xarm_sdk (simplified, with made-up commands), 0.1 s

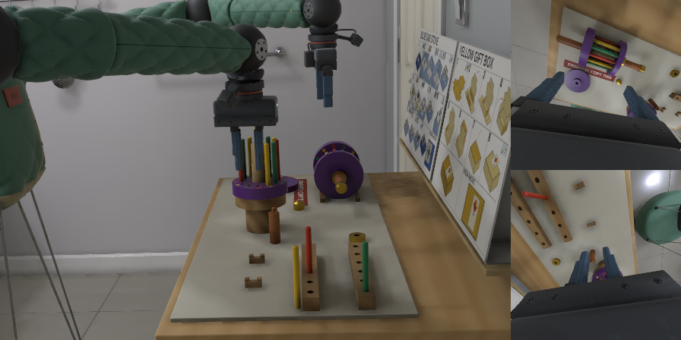R 667 -352 196, 0 0 -100, -99 17 0, 26. L 864 57 242, 0 0 -100, 0 -100 0, 110. Camera 646 -1591 509, 3 97 -26, 100 -4 -5
right.set_servo_cartesian([666.7, -352.2, 195.9, 179.9, 0.0, -99.8])
right.set_gripper_position(201)
left.set_servo_cartesian([863.7, 56.9, 242.2, -179.9, 0.1, 0.0])
left.set_gripper_position(850)

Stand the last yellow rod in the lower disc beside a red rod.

right.set_servo_cartesian([679.2, -404.6, 182.9, 179.8, 0.1, -96.3])
left.set_servo_cartesian([863.7, 56.7, 242.2, -179.9, 0.1, 0.0])
